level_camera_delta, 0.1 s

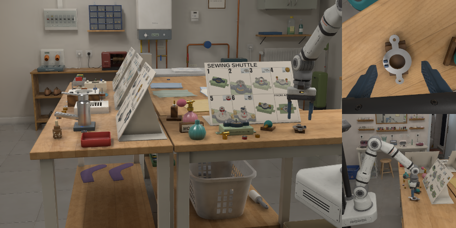R 534 395 1683, -1 100 0, -97 -1 25, 71. Base. Camera 460, 0 22 98, 100 0 0

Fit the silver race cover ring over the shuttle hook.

R504512501501499500500
